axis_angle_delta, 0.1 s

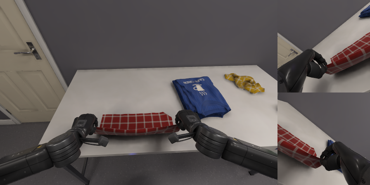R 369 -206 969, 29 0 -96, 96 0 29, 0, tips 16 43 122, 21 57 125, 4 54 124, -13 51 122, -28 53 109. L 369 181 969, 29 0 -96, -96 0 -29, 0, tips 16 -44 122, 21 -59 125, 4 -58 125, -13 -54 122, -27 -55 110. Base. Head -3 45. Camera 58 -4 1485, 72 -4 -70, -5 -100 0

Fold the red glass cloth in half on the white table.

right position: 0.9 0.0 -0.3; rotation: 0.02 1.00 -0.01 0.5; gripper: 0.0; thumb: 0.1 0.9 -0.3; index: -0.1 -0.8 -0.3; middle: 0.0 -0.1 -0.1; ring: 0.0 0.0 0.0; little: 0.0 0.0 0.0
left position: 0.9 0.0 -0.3; rotation: -0.04 1.00 0.04 0.5; thumb: 0.0 -0.7 -0.3; index: 0.0 0.7 -0.2; middle: 0.0 0.3 -0.1; ring: 0.0 0.0 0.0; little: 0.0 0.0 0.0
base: -0.1 0.0 0.0
